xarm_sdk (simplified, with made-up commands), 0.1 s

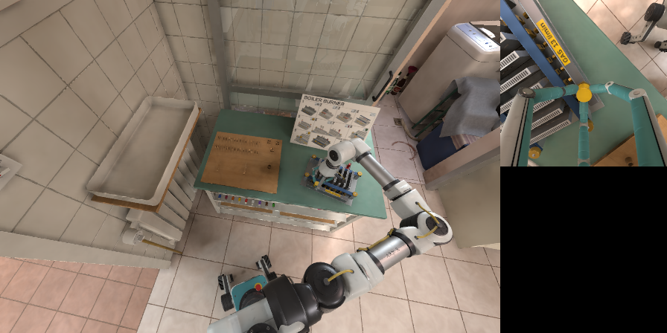R 431 -523 67, 0 2 -100, 33 94 2, 20, tips 0 -15 199, 14 9 199, -14 9 199. Base. Camera 163 -36 987, 47 -18 -86, -36 -93 0
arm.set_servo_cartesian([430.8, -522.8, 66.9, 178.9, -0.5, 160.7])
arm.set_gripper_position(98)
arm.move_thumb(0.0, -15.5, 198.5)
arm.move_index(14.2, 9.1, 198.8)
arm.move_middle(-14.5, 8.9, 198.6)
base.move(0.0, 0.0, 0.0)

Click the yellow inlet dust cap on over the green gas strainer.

arm.set_servo_cartesian([429.4, -523.1, 65.9, 178.9, -0.5, 160.7])
arm.set_gripper_position(25)
arm.move_thumb(0.0, 4.5, 191.6)
arm.move_index(-16.5, -6.8, 184.9)
arm.move_middle(16.4, -8.2, 183.7)
